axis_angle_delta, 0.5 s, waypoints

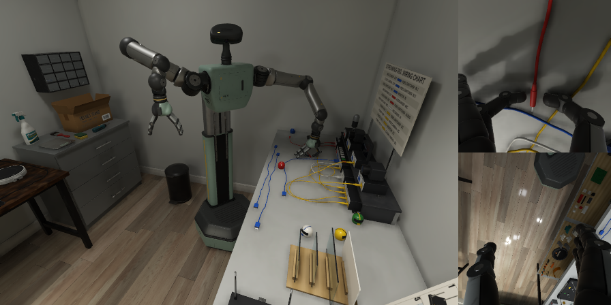R 270 -469 366, 0 0 -100, 42 91 0, 126, tips 0 -75 145, 23 74 147, 0 74 147, -23 74 147. L 384 482 0, -3 -2 -100, 45 89 -4, 23, tips 0 21 128, 23 -103 129, 0 -20 130, -23 -103 129. Base. Camera 1289 -687 764, -77 43 -46, 50 87 -2

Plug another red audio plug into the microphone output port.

right position: 0.0 0.0 0.0; rotation: -0.18 -0.98 0.05 0.1; middle: 0.0 0.0 0.0; ring: 0.0 0.0 0.0
left position: -0.8 -0.1 -0.3; rotation: -0.52 0.82 -0.22 0.3; gripper: 2.4; thumb: 0.0 0.1 0.3; index: 0.0 0.0 0.0; middle: 0.0 0.0 0.0; ring: 0.0 0.0 0.0
base: 0.0 0.0 0.0
